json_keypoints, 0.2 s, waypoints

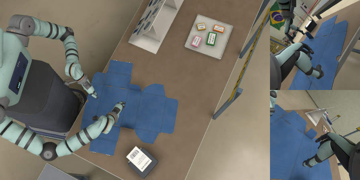R 599 -41 886, 11 13 -99, 31 94 16, 51, tips 13 -4 104, 13 84 105, 5 37 62. L 415 33 832, 12 -6 -99, -83 54 -13, 29, tips 13 -11 91, 13 -68 91, 5 -37 63. Base. Camera 838 -368 2422, -11 28 -95, 98 19 -6
{"right": {"points": [585.5, -57.0, 1003.7, 588.0, -74.9, 879.8, 610.2, -8.0, 891.2], "thumb": [13.3, -4.0, 104.2], "index": [12.8, 83.5, 104.8], "middle": [5.1, 36.6, 62.3]}, "left": {"points": [401.0, 39.8, 950.9, 395.0, 46.2, 828.8, 435.7, 19.8, 835.2], "thumb": [13.2, -10.8, 90.7], "index": [13.3, -68.1, 90.9], "middle": [5.1, -36.5, 62.5]}, "base": [0.0, 0.0, 0.000]}

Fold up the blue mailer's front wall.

{"right": {"points": [581.0, -40.7, 1001.2, 578.1, -69.7, 878.1, 600.1, 6.9, 885.6], "thumb": [13.1, -10.0, 102.8], "index": [12.6, 88.9, 103.5], "middle": [5.1, 36.6, 62.4]}, "left": {"points": [377.8, 25.5, 925.0, 367.6, 32.1, 803.1, 409.7, 7.4, 808.1], "thumb": [12.3, -10.9, 90.7], "index": [13.3, -68.2, 90.9], "middle": [5.3, -36.9, 62.3]}}
